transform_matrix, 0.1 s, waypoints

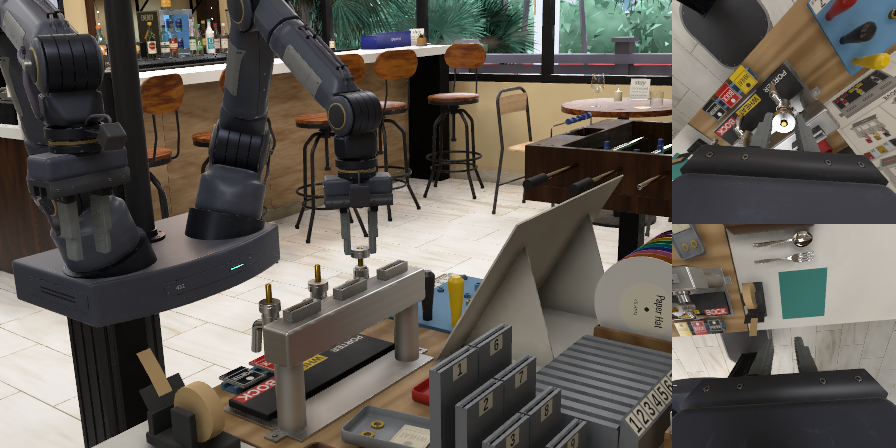R 430 -412 311, 0 0 -100, 0 -100 0, 30. L 475 70 197, 0 0 -100, 73 69 0, 31. Base. Camera 1292 -952 579, -63 74 -25, 77 64 -4
right matrix: 1.000 0.002 -0.002 0.430 0.002 -1.000 -0.003 -0.412 -0.002 0.003 -1.000 0.311; gripper: 0.030
left matrix: -0.685 0.728 0.003 0.475 0.728 0.685 0.000 0.070 -0.002 0.002 -1.000 0.197; gripper: 0.031
base: 0.000 0.000 0.000

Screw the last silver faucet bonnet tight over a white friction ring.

right matrix: 1.000 0.000 -0.001 0.430 0.000 -1.000 0.000 -0.412 -0.001 0.000 -1.000 0.311
left matrix: -0.686 0.728 0.004 0.476 0.728 0.686 -0.001 0.070 -0.004 0.002 -1.000 0.181; gripper: 0.000
